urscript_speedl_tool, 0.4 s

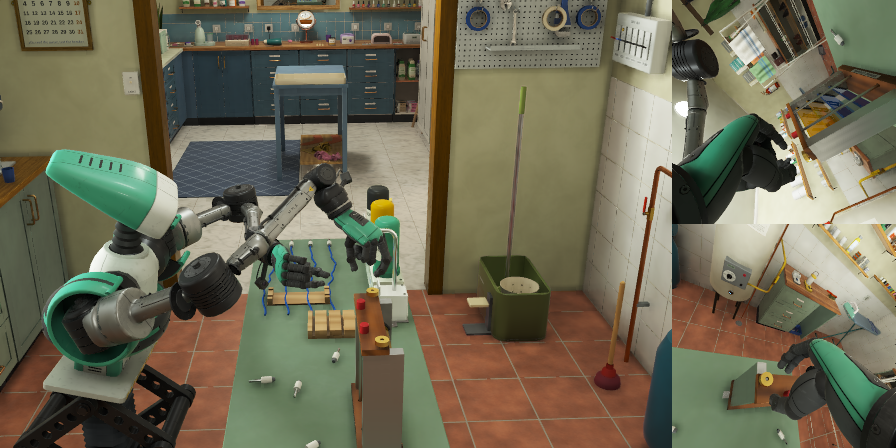R 62 656 1402, 0 100 1, 91 1 -41, 40, tips 15 19 124, 24 74 125, 7 74 125, -10 40 64, -21 39 57. L -39 712 1463, 97 9 -22, 22 1 98, 15, tips 14 -26 124, 15 -69 125, 6 -43 74, -10 -40 66, -21 -39 60. Base. Camera 984, 0 37 93, 100 1 0

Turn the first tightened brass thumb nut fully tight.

speedl(in_tool([-0.018, -0.035, -0.045, 0.00, 0.00, 0.00]), a=5) # right
rq_move(151) # right
set_thumb([0.000, 0.000, 0.000]) # right
set_index([0.000, 0.000, 0.000]) # right
set_middle([0.000, 0.000, 0.000]) # right
set_ring([0.000, -0.001, 0.005]) # right
set_little([-0.001, 0.002, 0.003]) # right
speedl(in_tool([0.000, 0.000, 0.000, 0.00, 0.00, 0.00]), a=5) # left
rq_move(215) # left
set_thumb([0.000, 0.000, 0.000]) # left
set_index([0.000, 0.000, 0.000]) # left
set_middle([0.000, 0.000, 0.000]) # left
set_ring([0.000, 0.000, 0.000]) # left
set_little([0.000, 0.000, 0.000]) # left
set_base([0.000, 0.000, 0.000])
